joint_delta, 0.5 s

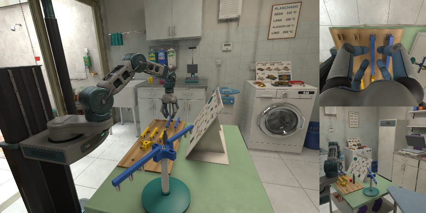R joints -13 -50 51 68 -1 62 109, 442 481 78, -1 0 -100, 71 -71 -1, 39, tips 0 -29 157, 29 0 158, 0 29 158, -29 0 158. Torso joints 594. Base. Camera 676 -520 471, -28 91 -30, 96 28 -5

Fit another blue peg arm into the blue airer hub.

R500495522507514471487499t500500500i499500500m500499500r501500500 B500500500
